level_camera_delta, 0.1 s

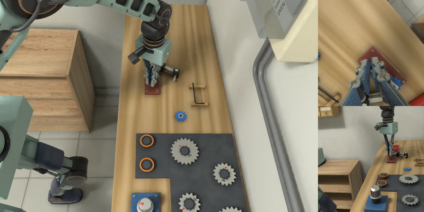R 15 702 567, 0 100 0, -88 0 47, 6. Base. Camera 769, 5 84 55, 100 -6 0

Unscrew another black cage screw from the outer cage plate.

R504501500500443500494 B500500500
